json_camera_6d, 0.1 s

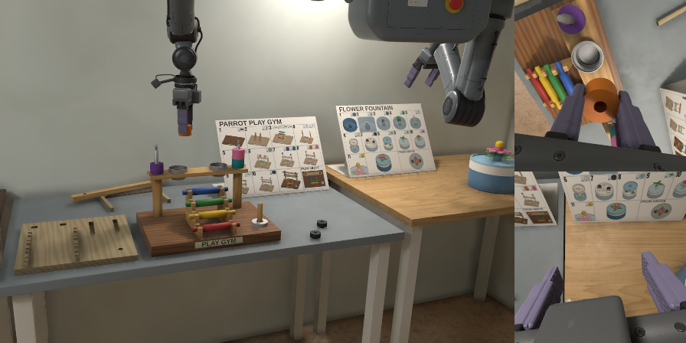R 570 -314 1812, -28 71 65, 86 -12 50, 94. L -220 -134 1568, -4 96 28, 16 -27 95, 36. Base. Camera 615, 3 -96 -28
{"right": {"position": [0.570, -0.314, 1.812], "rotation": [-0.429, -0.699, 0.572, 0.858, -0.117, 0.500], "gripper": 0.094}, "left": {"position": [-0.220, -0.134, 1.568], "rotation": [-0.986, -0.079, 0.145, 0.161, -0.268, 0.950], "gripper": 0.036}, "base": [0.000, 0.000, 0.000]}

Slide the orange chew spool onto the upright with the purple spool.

{"right": {"position": [0.570, -0.314, 1.812], "rotation": [-0.429, -0.699, 0.573, 0.858, -0.118, 0.500], "gripper": 0.094}, "left": {"position": [-0.265, -0.124, 1.543], "rotation": [-0.986, -0.082, 0.143, 0.160, -0.270, 0.949], "gripper": 0.000}, "base": [0.000, 0.000, 0.000]}
